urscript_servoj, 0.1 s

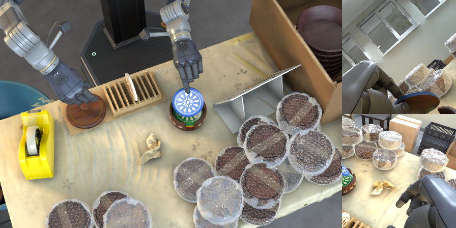R joints 68 76 -58 78 91 -78 10, 547 -357 181, -2 46 -89, 100 4 0, 19, tips 15 23 125, 15 71 126, 6 43 75, -10 41 66, -21 39 59. L joints -32 34 -4 82 -32 -40 26, 634 -99 127, 70 -14 -70, -66 25 -71, 0, tips 15 -39 124, 17 -52 125, 6 -44 63, -10 -42 56, -22 -42 51. Torso joints 425. Camera 1364 -508 1408, -46 22 -86, 46 89 -2
servoj([1.1937, 1.3204, -1.0174, 1.3544, 1.5805, -1.3610, 0.1663]) # right
rq_move(203) # right
set_thumb([0.015, 0.023, 0.125]) # right
set_index([0.015, 0.071, 0.126]) # right
set_middle([0.006, 0.043, 0.075]) # right
set_ring([-0.010, 0.041, 0.066]) # right
set_little([-0.021, 0.039, 0.059]) # right
servoj([-0.5611, 0.5912, -0.0747, 1.4358, -0.5624, -0.6922, 0.4608]) # left
rq_move(255) # left
set_thumb([0.015, -0.039, 0.124]) # left
set_index([0.017, -0.052, 0.125]) # left
set_middle([0.006, -0.044, 0.063]) # left
set_ring([-0.010, -0.042, 0.056]) # left
set_little([-0.022, -0.042, 0.051]) # left
set_torso([0.425])

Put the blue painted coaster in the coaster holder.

rq_move(204) # right
set_thumb([0.015, 0.023, 0.124]) # right
set_middle([0.006, 0.043, 0.074]) # right
servoj([-0.5843, 0.5869, -0.0666, 1.4082, -0.6483, -0.6885, 0.5132]) # left
set_thumb([0.017, -0.048, 0.121]) # left
set_index([0.018, -0.042, 0.121]) # left
